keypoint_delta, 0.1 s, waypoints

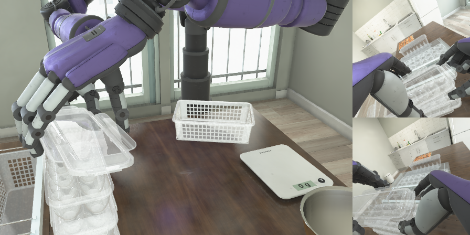R -263 406 732, 31 50 -81, -93 0 -35, 60, tips 26 24 218, 26 142 219, 11 79 110, -18 76 98, -39 73 89. L -200 342 625, -13 99 1, 88 11 45, 157, tips 27 11 218, 37 -177 220, 7 -167 219, -22 -170 213, -49 -183 178. Camera 590, 0 45 89, 100 1 0

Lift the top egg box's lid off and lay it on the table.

R500499500486501496512501506t501500500i500499500m500500500r500500499l500500501 L513491490487498494513501507t500489503i500504501m500500500r500501500l499500501
